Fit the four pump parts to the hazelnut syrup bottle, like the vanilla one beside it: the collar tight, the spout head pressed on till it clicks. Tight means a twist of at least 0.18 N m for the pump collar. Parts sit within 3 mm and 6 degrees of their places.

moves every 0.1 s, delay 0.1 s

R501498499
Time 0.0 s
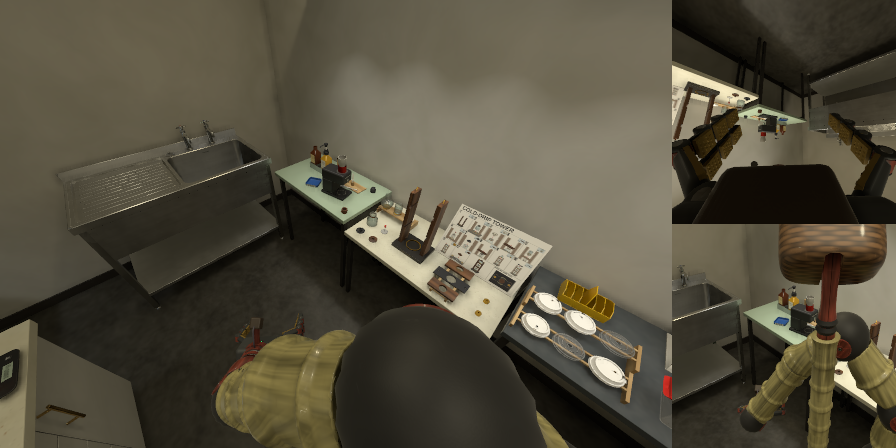C543 R458671326500561579400506496132e516543255

B501501500
B502503498
B505506497
B508509495
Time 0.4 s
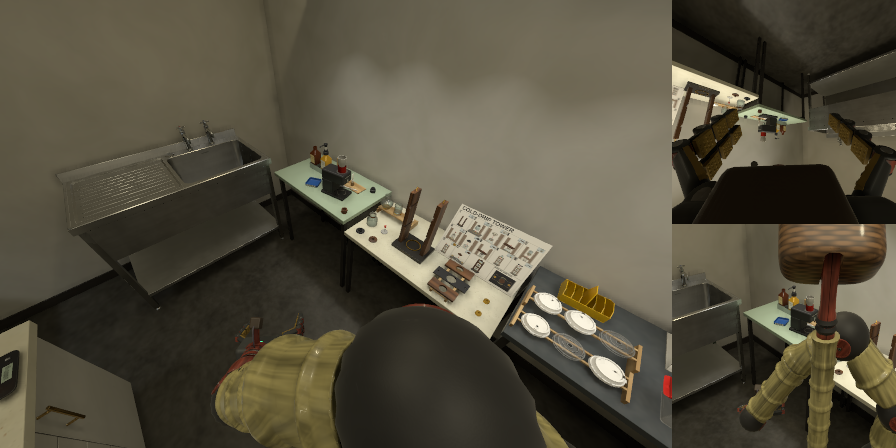C543 R458671326500562579400506496132e516543255

B511512494
R501499500 B513515492
B515518490
B518521488
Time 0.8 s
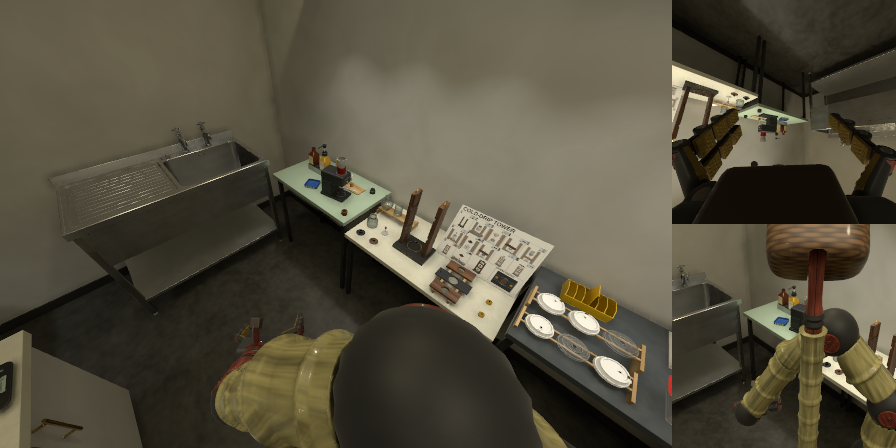C543 R458671327500562579400506496132e517543254

B521523487
B524526486
B526529484
B528532483
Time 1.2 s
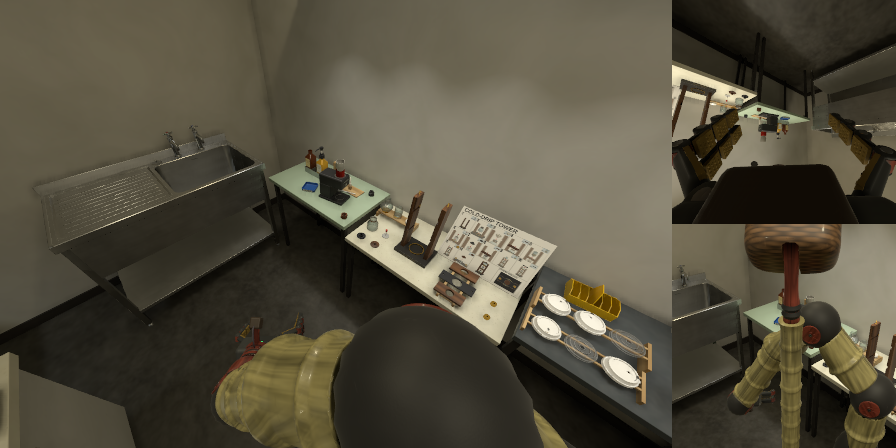C543 R458671327500562579400506496132e517543254

B530535481
B533537480
B535539479
B537541478
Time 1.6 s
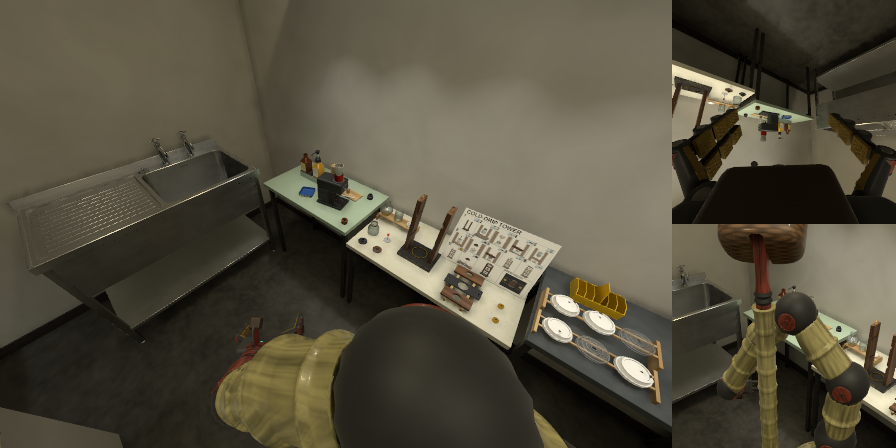C543 R458671327500562579400506496132e518543253

B539544476
B541546475
B543547474
B544549473
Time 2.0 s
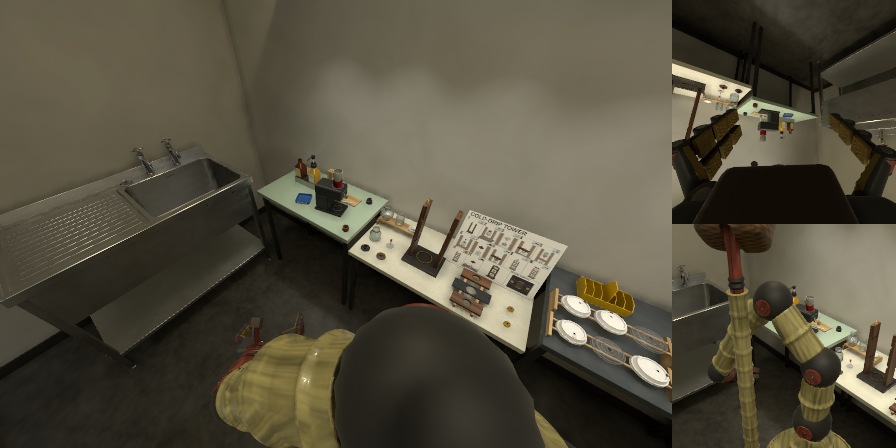C543 R458671327500562579400506496132e519543253

B546551472
B547553471
B549554470
B550555469
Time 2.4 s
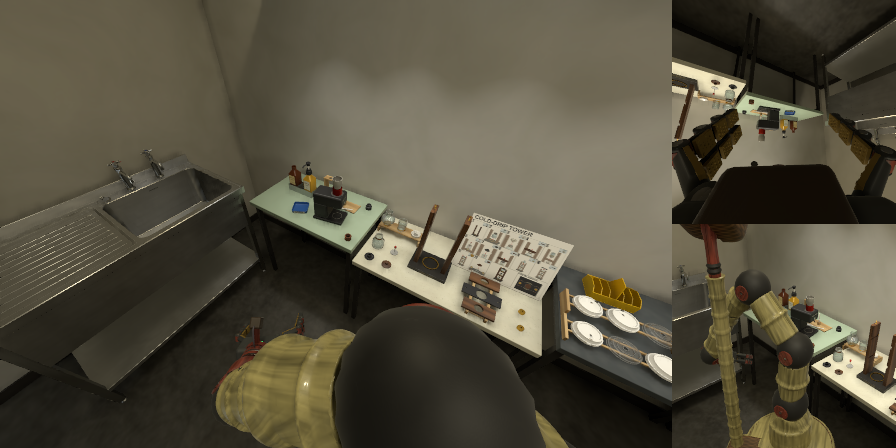C543 R458671327500562579400506496132e519543253

B552556469
B552557468
B553558468
B553559468
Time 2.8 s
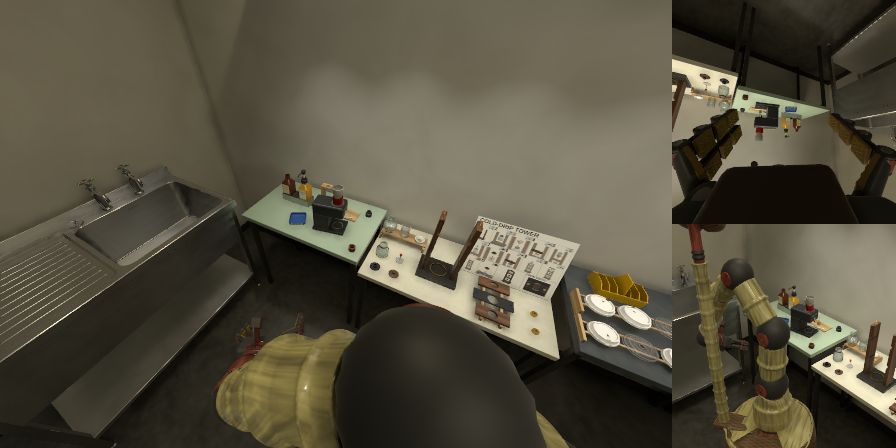C543 R458671327500562579400506496132e519543252

B554560467
B555560467
B555560467
B555560467
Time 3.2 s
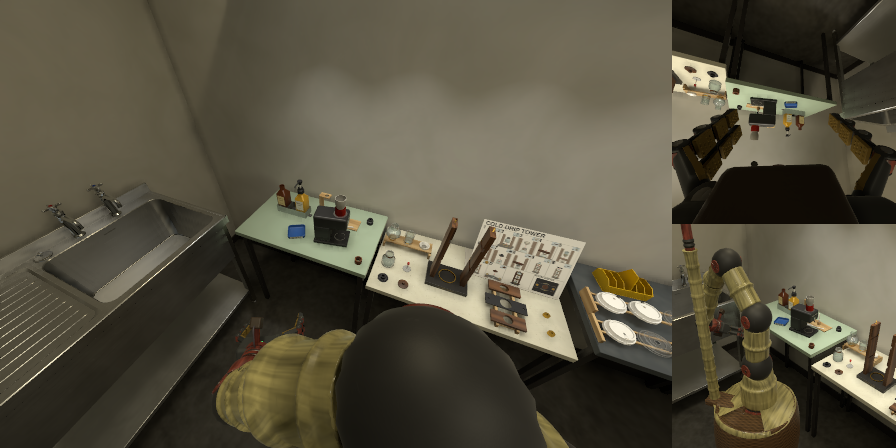C543 R458671327500562579400506496132e520543252

B555560466
B555560467
B554560467
B554559467
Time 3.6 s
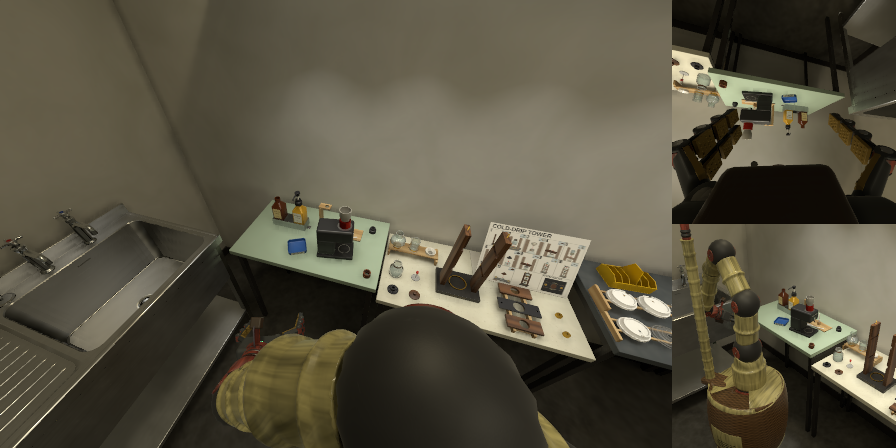C543 R458671327500562579400506496132e520543252

B553558468
B553558468
B552557469
B551556469
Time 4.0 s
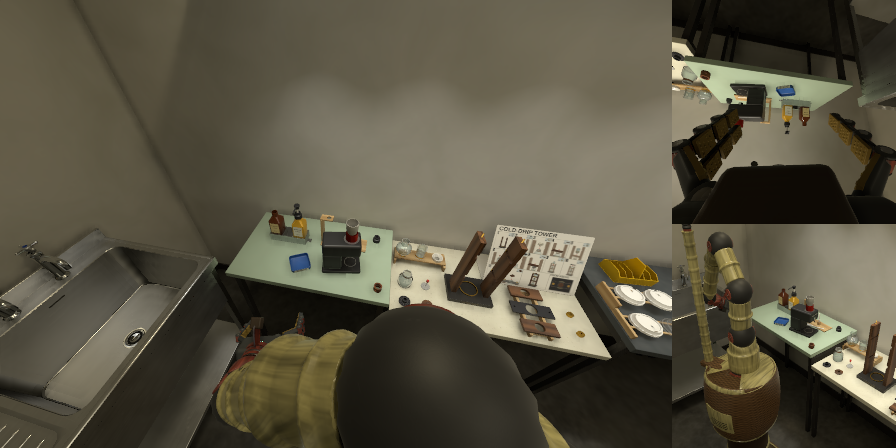C543 R458671327500562579400506496132e520543252

B549555470
B548554470
B547552471
B546550472
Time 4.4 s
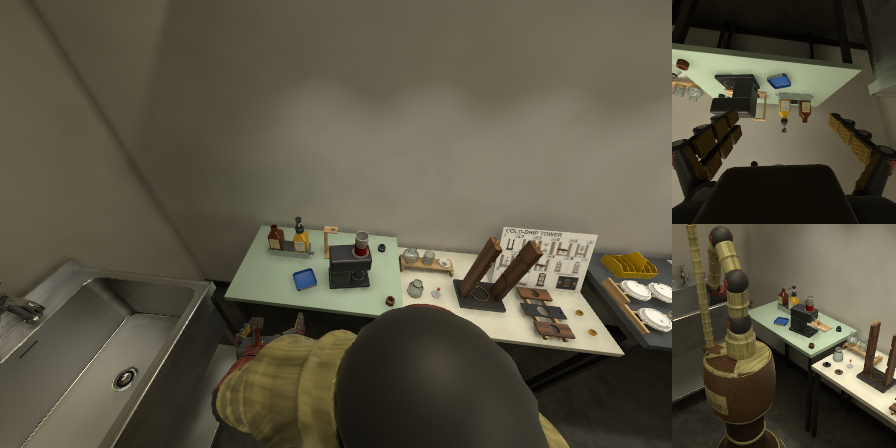C543 R458671326500562579400506496132e520543252

B544549474
B542547475
B540545475
B539543476
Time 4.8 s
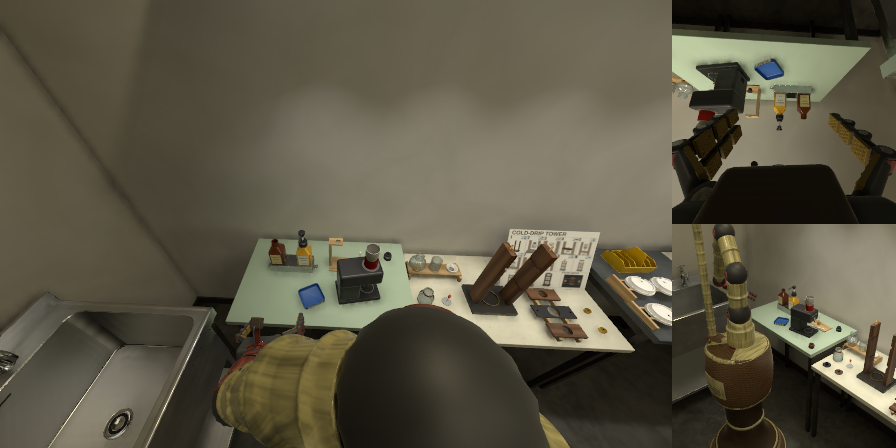C543 R458671326501562579400506496132e519543252

B537541478
B534538479
B532536480
B530533482
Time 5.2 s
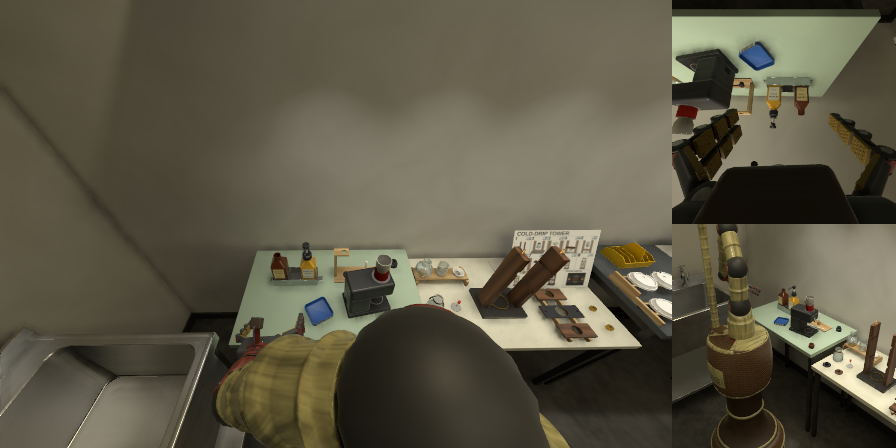C543 R459671326501562579400506496132e519543253

B528531483
B525528485
B522526486
B520523488
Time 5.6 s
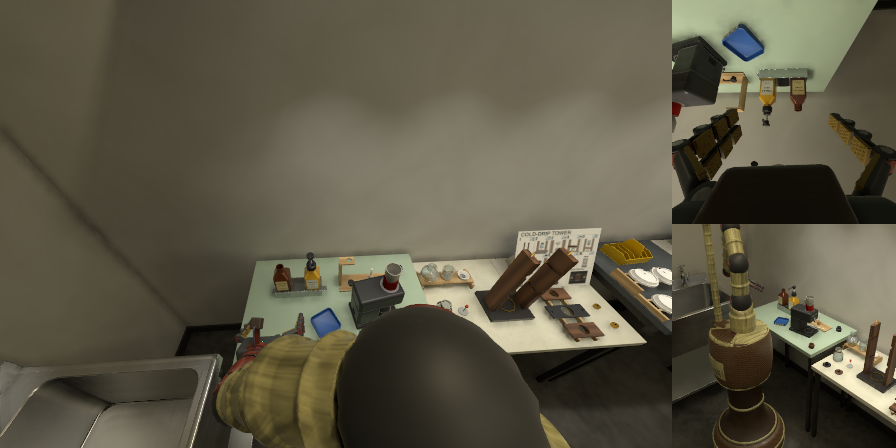C543 R458671326501562579400506496132e518543253

B517520489
B515517491
B512514492
B510511494
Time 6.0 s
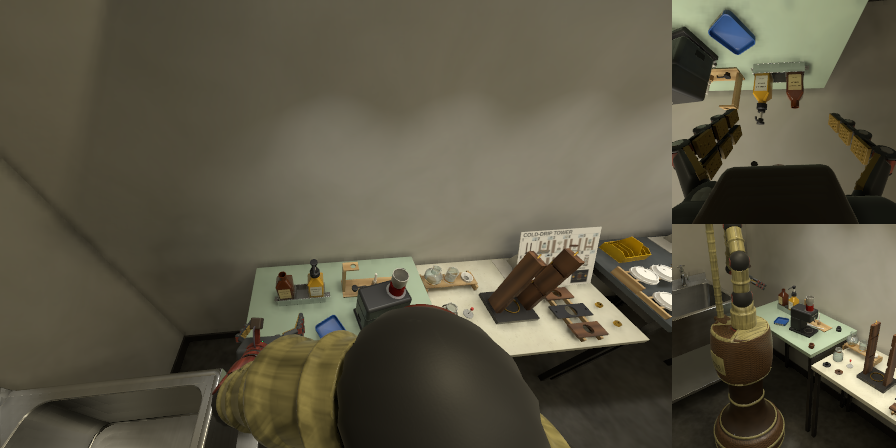C543 R458671326501562579400506496132e518543254

B507508496
B504505497
hold
hold
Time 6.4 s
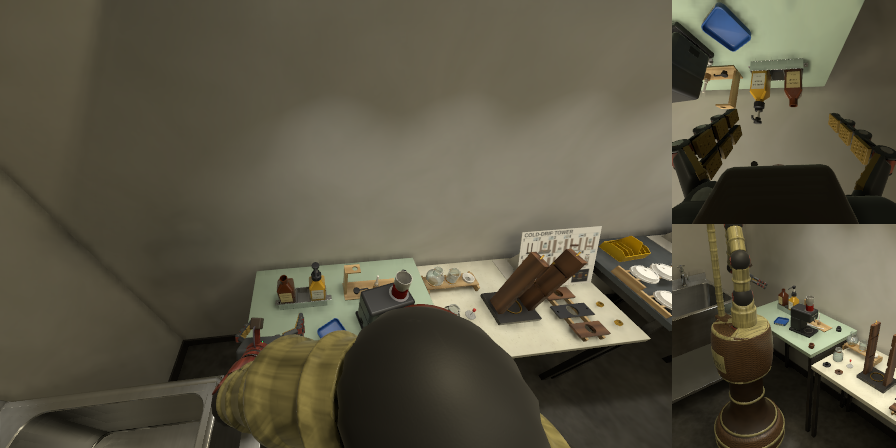C543 R458671326501562579400506496132e517543254

R503498500500500500460
R508499506498501502460
R516499513495503504460
R528499522491505507500
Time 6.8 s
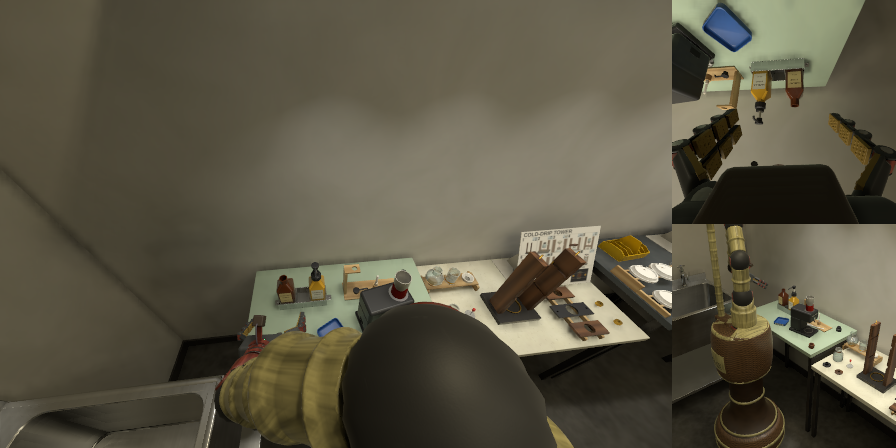C543 R460671328500563578400505497132e518543255

R536499527489506509500
R542499531488507510460
R544500533487508510460
R544500534487510510460
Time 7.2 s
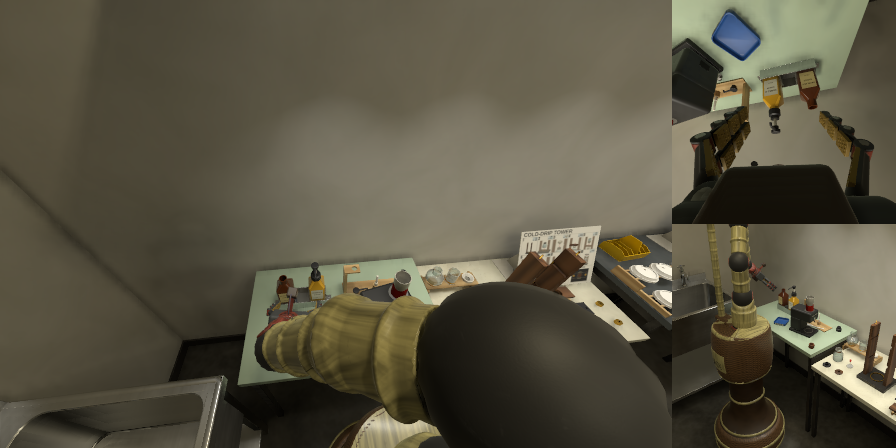C543 R474672340498575567400492506106e529539257

R544501535487511509460
R544501535487511508460
R544501535488511508460
R541501531489511507460
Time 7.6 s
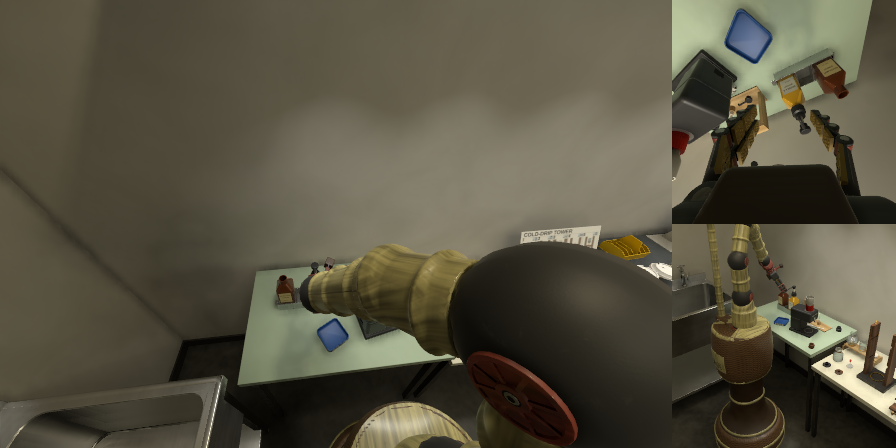C543 R491673354496586551404482523081e535535262

R537501528490510505460
R536502527491510505460
R539503530490512505461
R543504533490514505500
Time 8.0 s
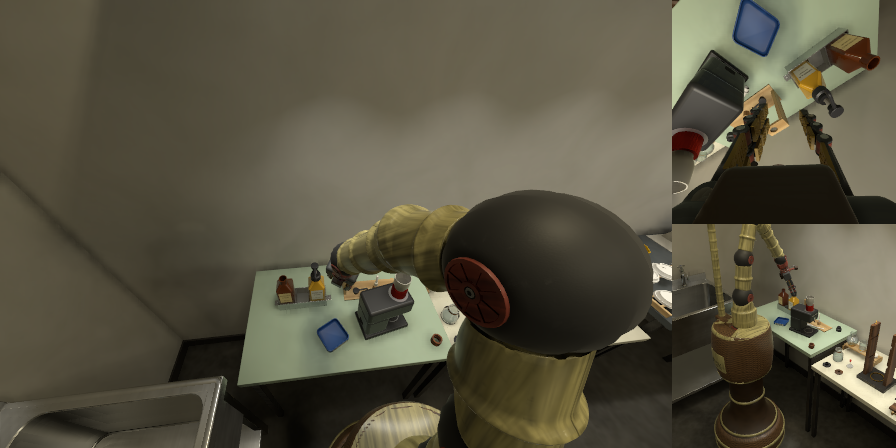C543 R506675366494592539411478540046e536533272

R544505535491515505500
R543508535492516504500
R542510534494518503500
R541513533495518502500
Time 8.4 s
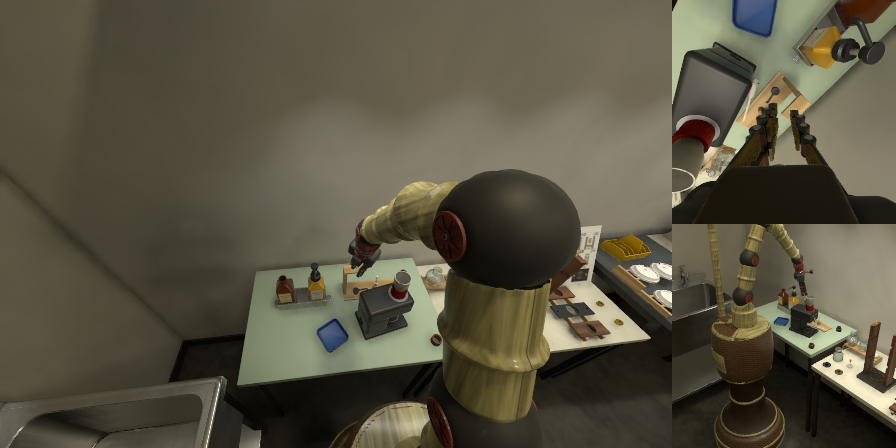C543 R522678381495596527423479561020e540537286

R542516530496518501500
R544519527494518500500
R545523523492516499500
R546526517488513499500
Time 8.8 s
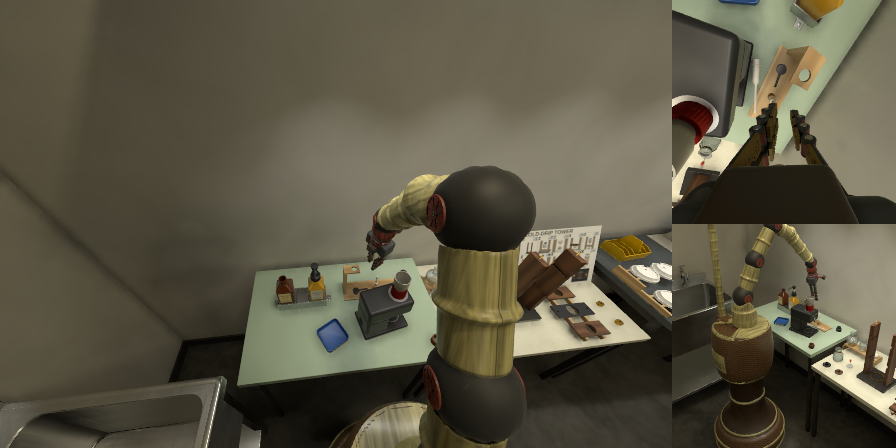C543 R539685393499598519442484580020e544545301

R545529510485509498500
R541534503485506497500
R533541497487503497500
R523545494490502498500
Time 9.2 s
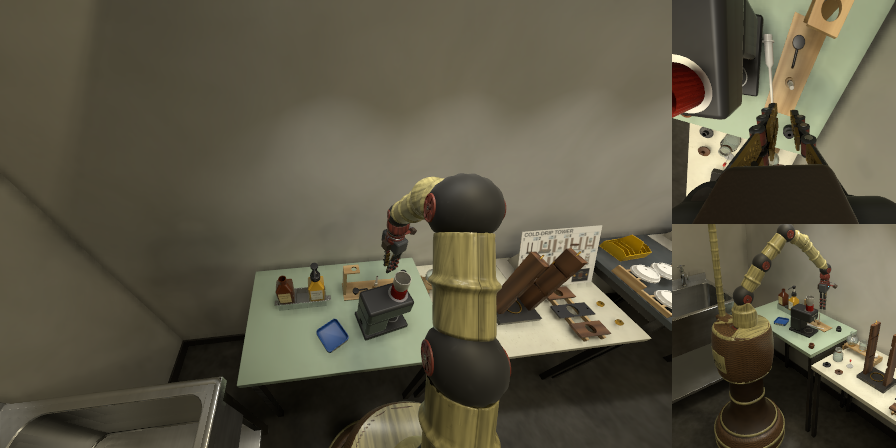C543 R556699397502600498451502587020e550557317

R513543494494501499500
R506536495498500499500
R502525496
R500513497
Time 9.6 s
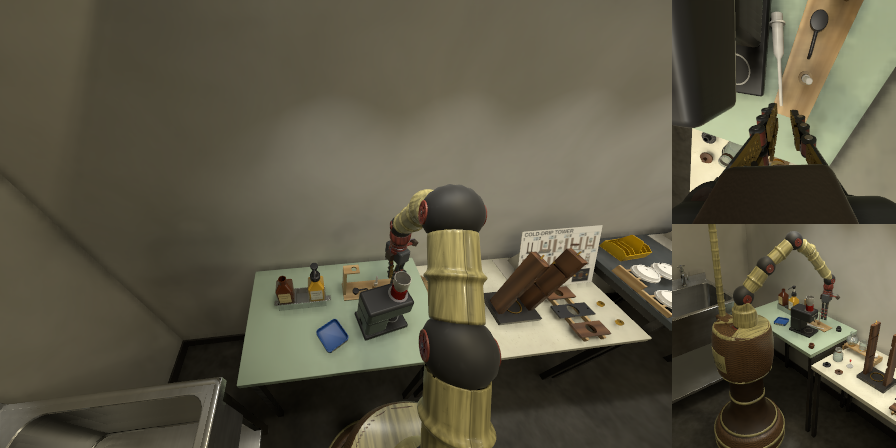C543 R561716395503599490452510587020e554569328

R499505498
hold
hold
R500498499
hold
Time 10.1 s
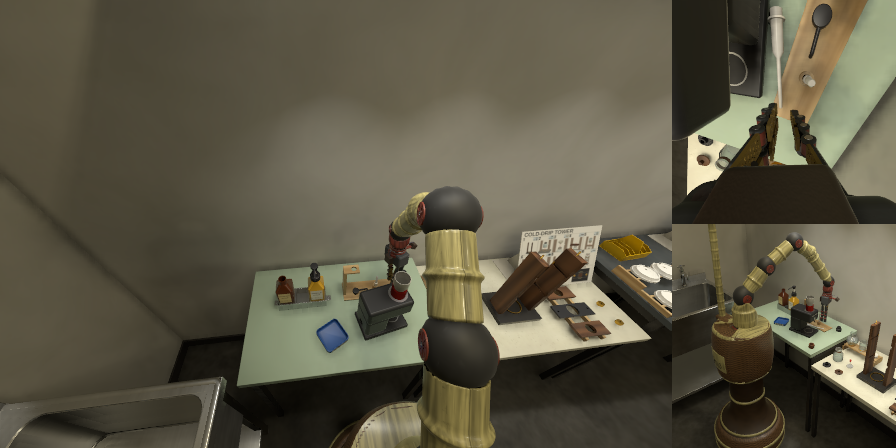C543 R561718395504600491452510587020e554571330

hold
hold
hold
R500497498
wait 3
R498506494
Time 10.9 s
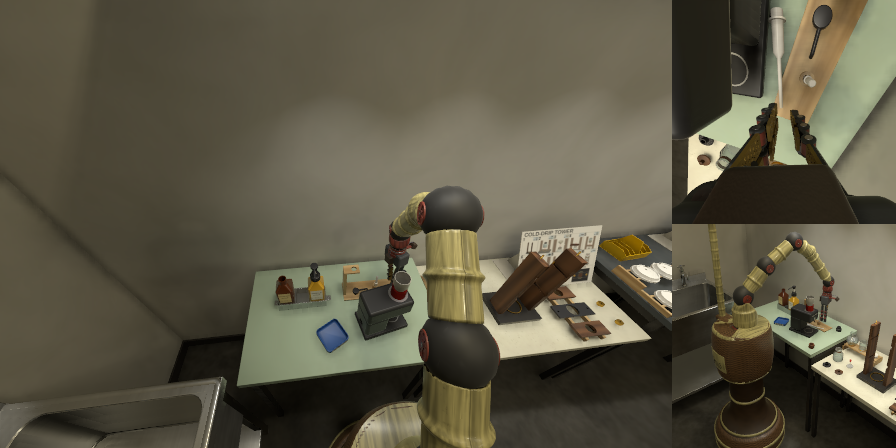C543 R561718395504600491452510587020e554571330

R496515489500501501500
R496525488
R499529492
R500526495
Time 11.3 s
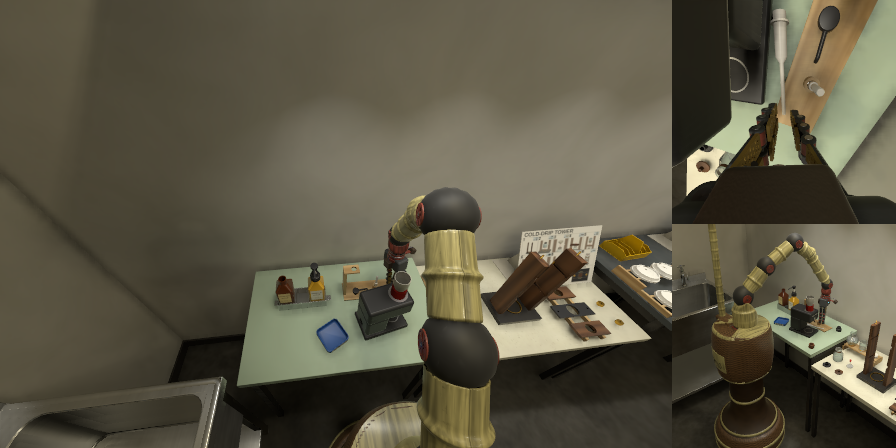C543 R560724392503600491453510588020e554573332

R501519496
R500512499
R500509497
R500505498
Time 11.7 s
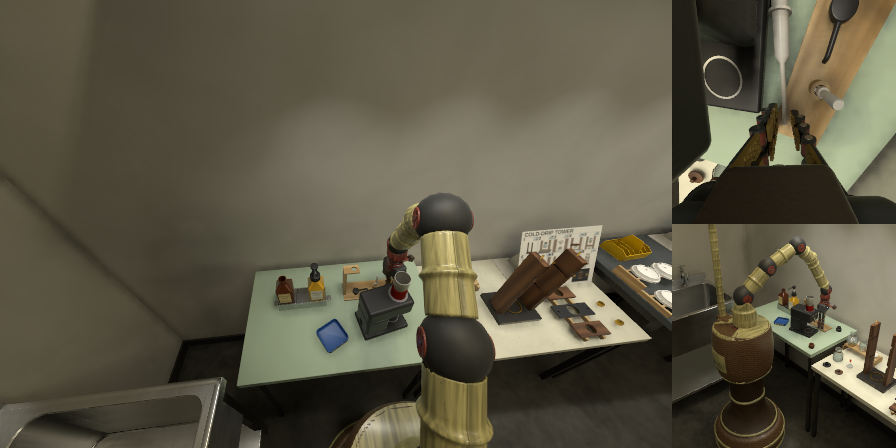C543 R560732390503600490453510588020e554578335

hold
hold
R500501499500500501480
hold
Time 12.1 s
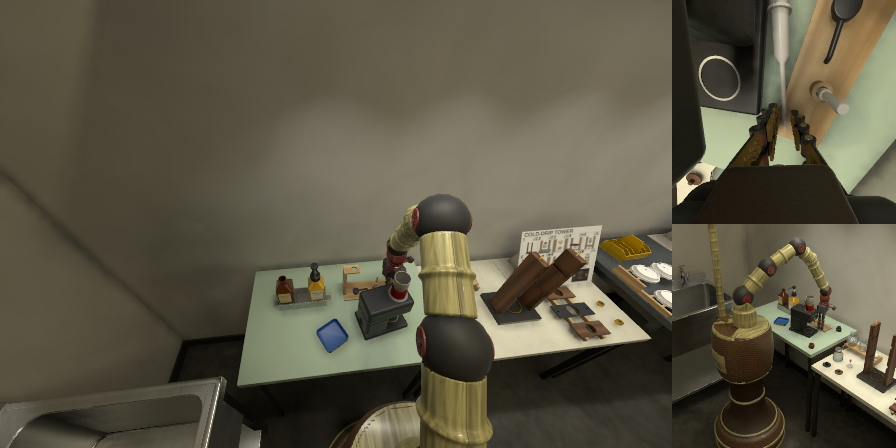C543 R560734391503600491453509588020e554579336

R501500498499500500500
hold
hold
R500499499
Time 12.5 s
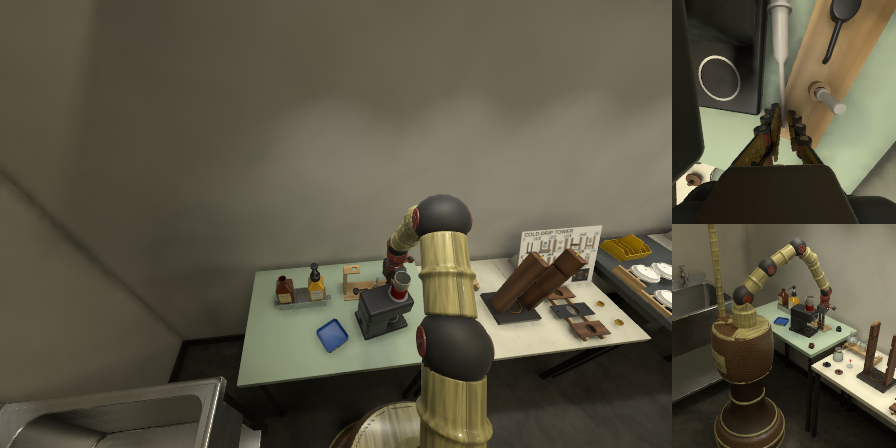C543 R560735390502600490453510588008e555580336

hold
hold
hold
hold
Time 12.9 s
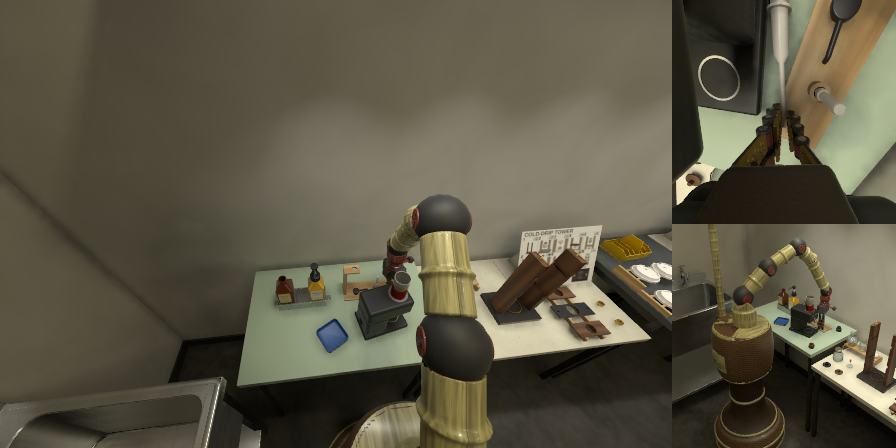C543 R560735391502600490453510588007e555580336

R500493499
R500486500
R500481501
R500481501
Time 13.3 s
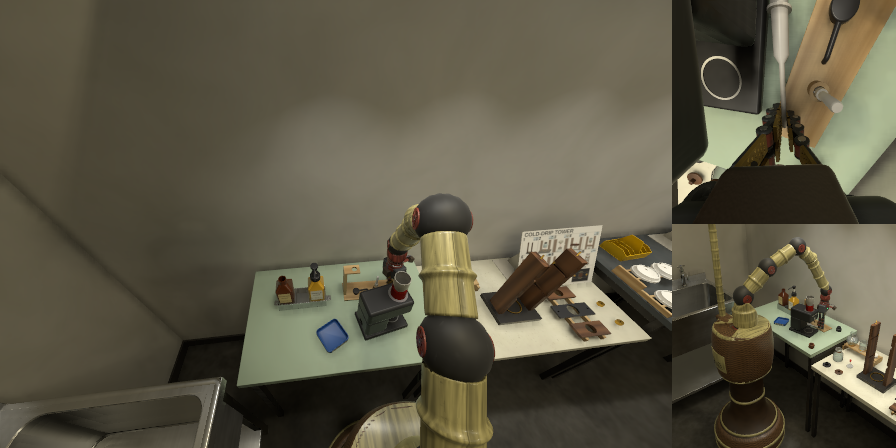C543 R560733390502600490453510588007e554578335

R500484501
R500487501
hold
R500496499
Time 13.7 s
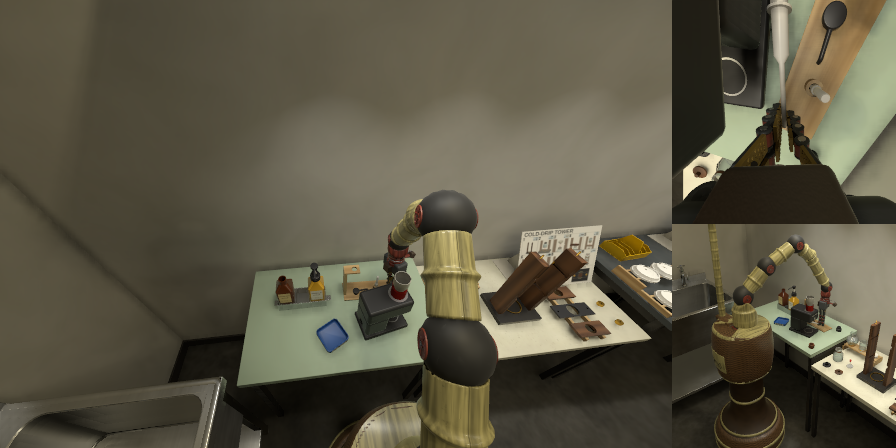C543 R560727391502600490453510588007e554575333

hold
hold
hold
R500488500
R499476501
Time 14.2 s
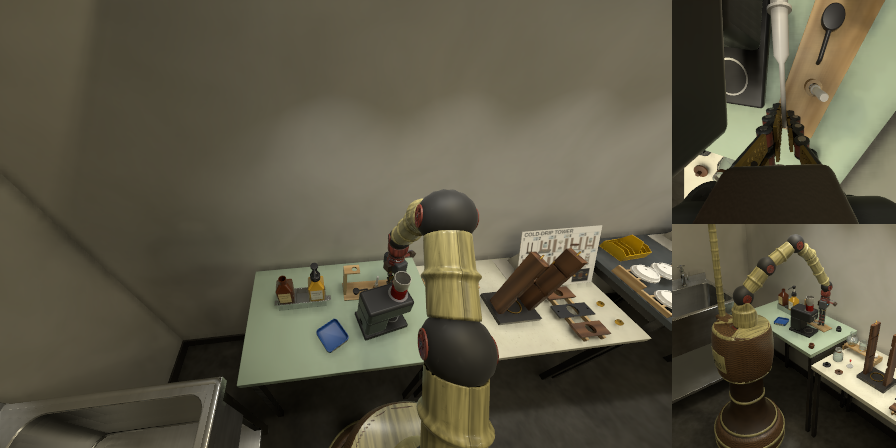C543 R560726391502599490453510588007e554574332

R499460503
R499451503
R498444504
R496442502500501500500
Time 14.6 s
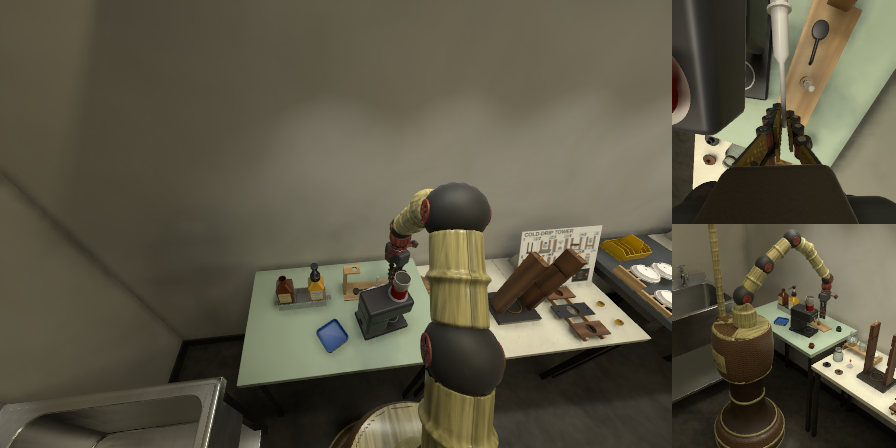C543 R560713392502600491453509588007e554566326

R489444497500504500500
R480448489499508500500
R468462478499513500500
R459474470500516500500
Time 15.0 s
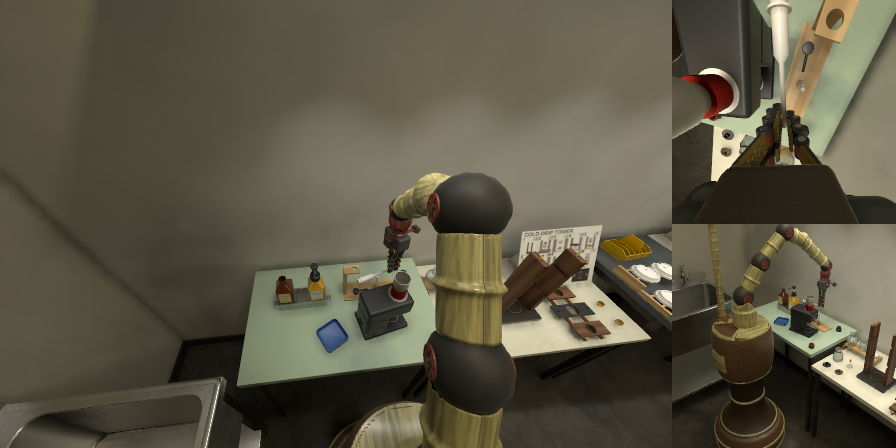C543 R554688391502600491460509591007e551555315

R456485463502516500500
R458486460503516501500
R461488456504515501500
R463489455505514502500
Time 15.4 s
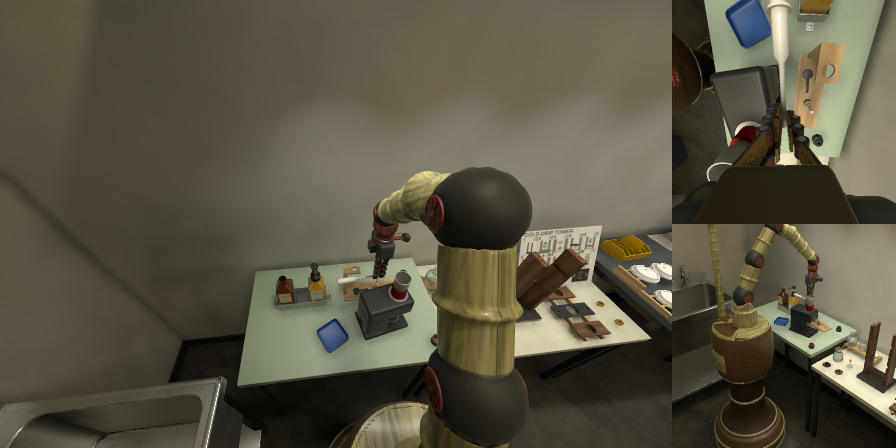C543 R537682376501600495481505598007e544546301

R463495455505512502500
R462502457504511502500
R460512461503511502500
R458519464502510503500
